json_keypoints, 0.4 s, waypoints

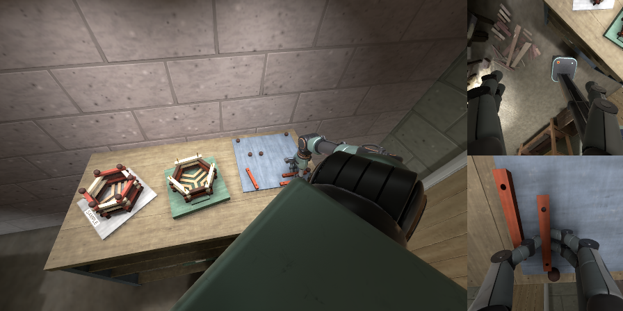R 262 -664 891, 0 0 -100, 81 -59 0, 9, tips 0 -13 145, 12 14 146, -12 14 146. L 380 351 1441, 0 0 -100, 0 -100 0, 126, tips 0 75 145, 12 -74 147, -12 -74 147. Base. Head -45 50. Camera 106 -56 1683, 45 -45 -77, -71 -71 0
{"right": {"points": [261.7, -664.0, 1011.1, 250.0, -655.2, 891.1, 273.6, -672.4, 891.1], "thumb": [0.0, -12.7, 144.6], "index": [11.5, 13.5, 146.3], "middle": [-11.5, 13.7, 146.0]}, "left": {"points": [380.2, 351.5, 1561.1, 379.9, 278.4, 1441.2, 379.9, 424.5, 1441.1], "thumb": [0.0, 75.1, 145.4], "index": [11.5, -74.1, 146.5], "middle": [-11.5, -74.1, 146.5]}, "base": [0.0, 0.0, 0.000], "head": [-0.784, 0.874]}

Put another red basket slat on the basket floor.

{"right": {"points": [264.2, -662.2, 1035.6, 256.1, -656.1, 915.6, 272.2, -667.9, 915.6], "thumb": [0.0, 12.0, 131.0], "index": [11.5, -6.3, 137.1], "middle": [-11.5, -6.3, 137.0]}, "left": {"points": [379.9, 351.5, 1561.3, 379.7, 278.3, 1441.3, 379.7, 424.4, 1441.2]}, "base": [0.2, 0.1, 0.000], "head": [-0.782, 0.873]}
